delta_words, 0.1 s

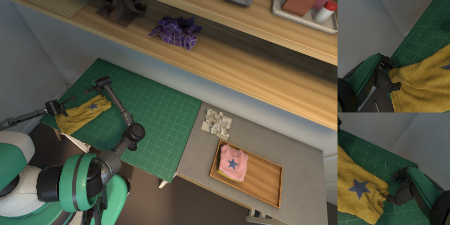R -346 936 638, 1 100 -1, -69 1 72, 47, tips 15 16 124, 21 78 126, 4 78 125, -12 79 122, -27 81 109. L -527 942 486, 1 100 0, 69 0 -73, 48, tips 15 -15 124, 21 -78 125, 4 -79 125, -12 -79 122, -28 -81 109. Base. Camera 1007, 10 87 48, 99 -12 0

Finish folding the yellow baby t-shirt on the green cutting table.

R left 13 down 5 tipnear 1 tipright 1 close 6t500502500i500497500m500498500r500498500l500499500 L left 7 down 4 near 6 cw 4 open 1t500501500i500500500m500500500r500500500l500500500 B500500500
